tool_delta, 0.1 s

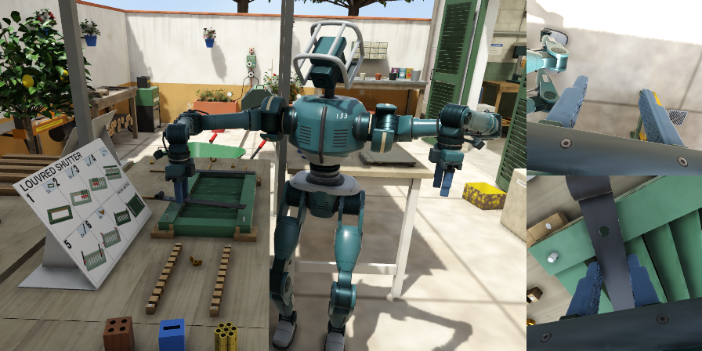R -248 479 1108, 2 100 0, 24 -1 97, 29. L 523 383 1002, 0 100 0, -13 0 -99, 58. Base. Camera 569, 1 34 94, 100 -3 0

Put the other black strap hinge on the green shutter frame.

R476450498500499484471 L500500500500500500500 B500500500
